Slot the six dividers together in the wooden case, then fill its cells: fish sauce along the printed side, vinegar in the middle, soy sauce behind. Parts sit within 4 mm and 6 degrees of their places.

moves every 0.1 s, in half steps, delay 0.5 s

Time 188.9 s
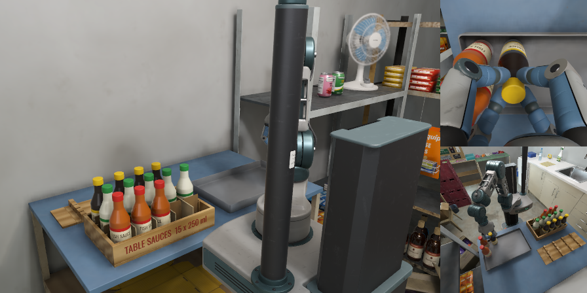C519 R556611577500600500400500508019t500481655i518500655m500519655r481500656e553518510

R441424472
R419444462
R408464455
R403482452
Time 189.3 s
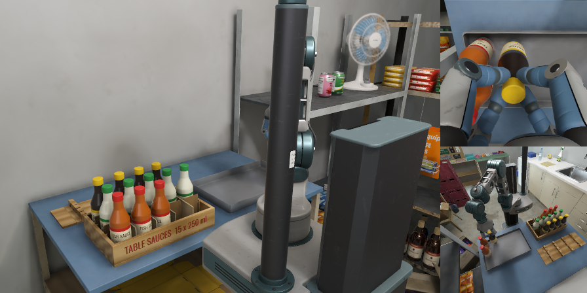C519 R556602577500600500400500508019t500481655i518500655m500519655r481500656e553518508

R401492451
R401496451
R401496451
R401496451500500500500
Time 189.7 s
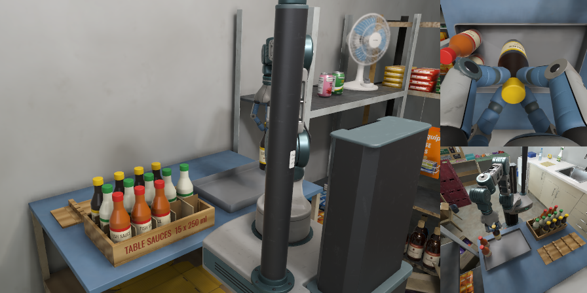C519 R542587570500600500400500508019t500481655i518500655m500519655r481500655e549516500

R403498452
R403498452
R403498452
R401496451
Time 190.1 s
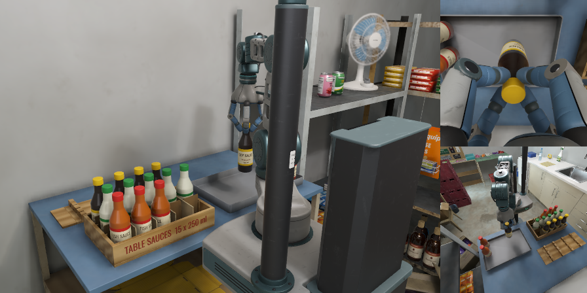C519 R521586560500600500400500508019t500481655i518500655m500519655r481500655e543517492

R401496451
R403496452
R404498454
R408498455
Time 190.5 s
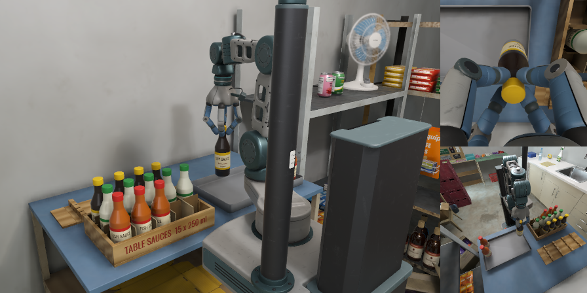C519 R500586550501600501400500508019t500481655i518500655m500519655r481500655e538517488

R418498460
R440496470
R463496482
R486496492
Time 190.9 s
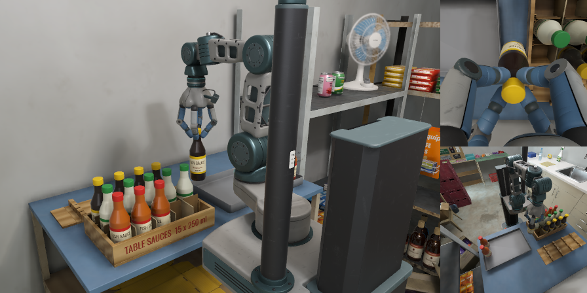C519 R479586539501600500400501508019t500481655i518500655m500519655r481500655e530517487

hold
hold
hold
R500498500
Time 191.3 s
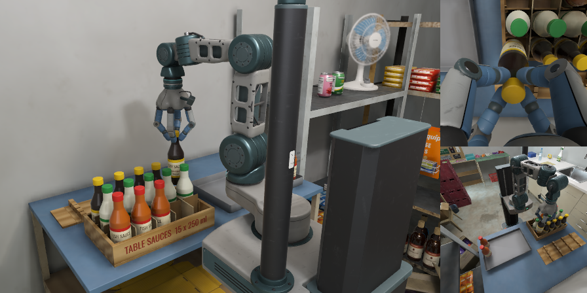C519 R463586532501600500400501508019t500481655i518500655m500519655r481500655e522516488

R500504500
R501512498499500502500
R501520498
R500522500
